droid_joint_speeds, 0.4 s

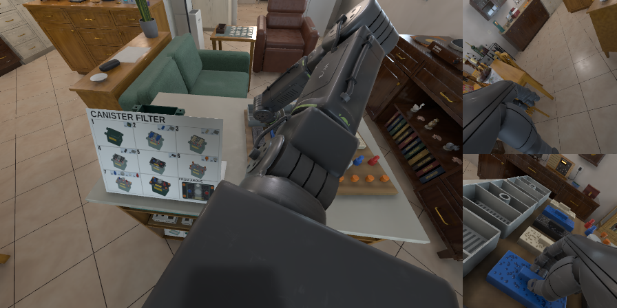R joints 24 112 -78 110 68 -67 172, 143 -634 878, 9 -18 -98, -89 -45 0, 7, tips 13 30 104, 20 50 105, 5 50 105, -8 34 53, -18 33 48. L joints -19 136 38 104 109 -60 44, 514 242 1244, 0 0 -100, -100 0 0, 81, tips 13 10 103, 18 -89 104, 3 -90 105, -11 -90 102, -24 -88 86. Torso joints 739. Base. Head -63 52. Camera 86 -69 1403, 28 -55 -78, -89 -45 0

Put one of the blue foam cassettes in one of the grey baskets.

[0.07, 0.32, 0.02, 0.05, 0.16, 0.08, -0.28, 1.00, 0.000, 0.000, 0.000, 0.000, 0.000, 0.000, 0.000, 0.000, 0.000, 0.000, 0.000, -0.006, -0.001, 0.001, -0.006, 0.00, 0.00, 0.00, 0.00, 0.00, 0.00, 0.00, 0.00, 0.000, 0.000, 0.000, 0.000, 0.000, 0.000, 0.000, 0.000, 0.000, 0.000, 0.000, 0.000, 0.000, 0.000, 0.000, 0.000, 0.000, 0.000, 0.000, 0.00, 0.00]
